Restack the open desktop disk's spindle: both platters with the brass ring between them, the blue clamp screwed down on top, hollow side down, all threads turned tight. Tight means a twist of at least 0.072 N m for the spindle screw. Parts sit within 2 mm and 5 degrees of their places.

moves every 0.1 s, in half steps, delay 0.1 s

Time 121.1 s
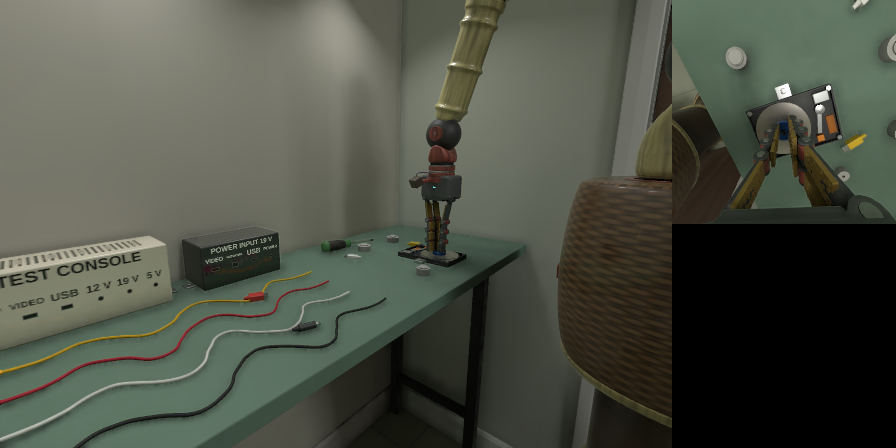C511 R566558457500600500435500576014e597393428

R508498496501390498500
R509498499501390498500
R509496499500388500500
R508496501500388500500
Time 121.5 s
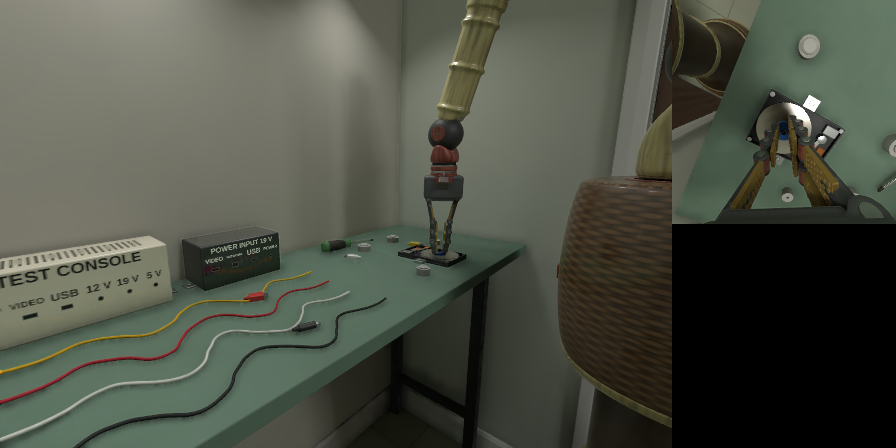C511 R567558457500600500400500504014e597392428

R508498501500388500500
R508498503500388500500
R507498505500388500500
R507496505503388499500
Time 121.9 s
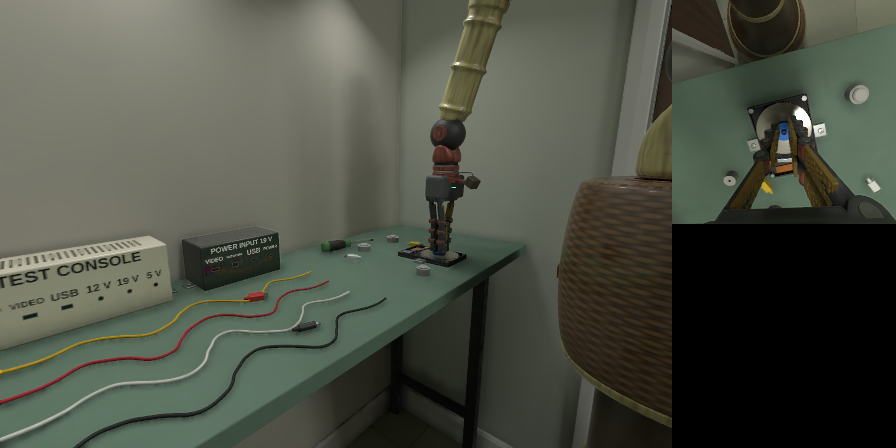C511 R569558457500600500430500429014e598392429

R507496505503388499500
R504496506500388500500
R502498507500388500500
R502498507500388500500
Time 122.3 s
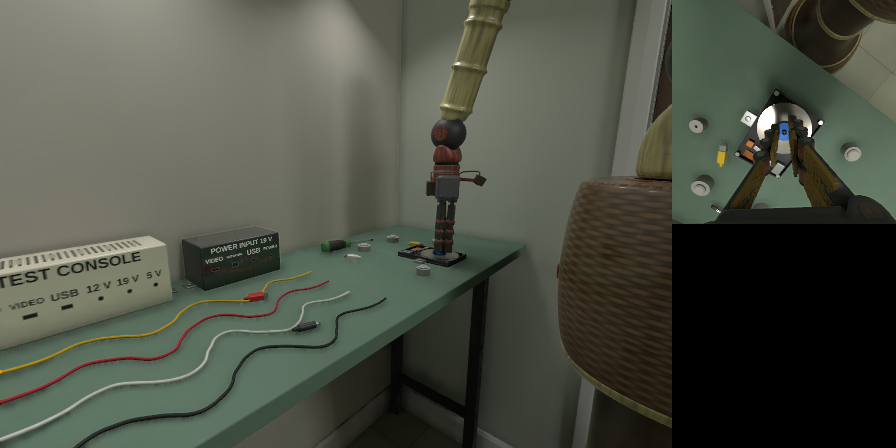C511 R569558458500600500505500400014e598393429

R501498504503388499500
R499496504502388501500
R499496504500388500500
R499496504500388500500
